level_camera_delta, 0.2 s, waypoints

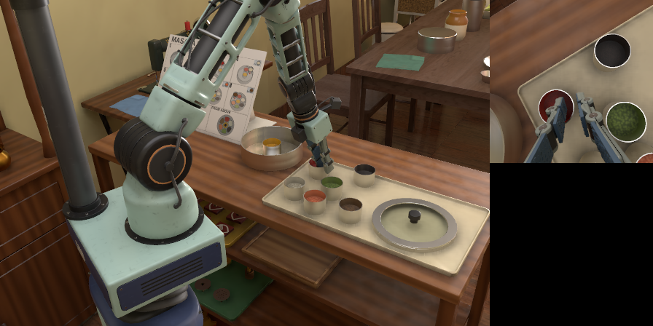R 173 711 1166, 29 93 21, 59 0 -81, 20. Base. Camera 1617, -3 51 86, 100 6 0

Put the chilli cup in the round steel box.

R500503500500500500500 B500500500
